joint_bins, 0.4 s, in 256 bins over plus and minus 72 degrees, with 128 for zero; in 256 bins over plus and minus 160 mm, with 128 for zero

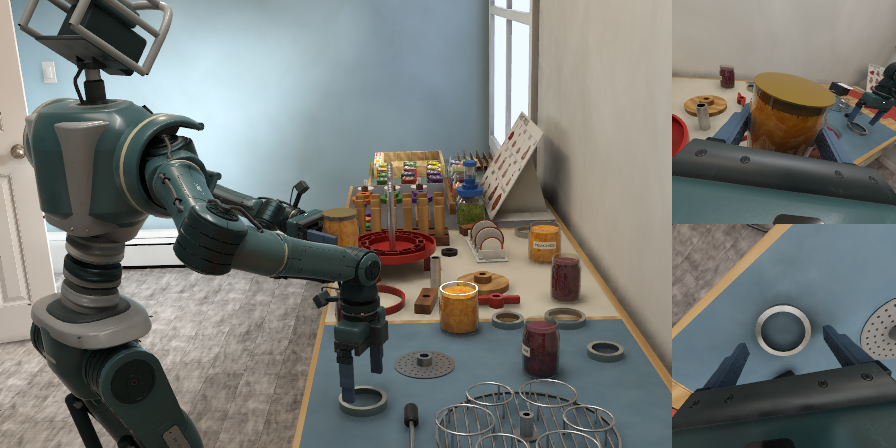R joints 105 116 -131 115 -109 68 -107, 215 -509 47, 0 0 -100, 93 38 0, 104. L joints 62 19 -93 81 21 14 -137, 500 -146 170, 25 -96 -9, -97 -25 0, 80. Torso joints 462. Base. Camera -621 -1451 699, 62 73 -28, 75 -66 -5

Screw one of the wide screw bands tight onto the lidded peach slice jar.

118 119 123 122 129 112 132 240 128 128 128 128 128 128 128 163 128 128 128 128
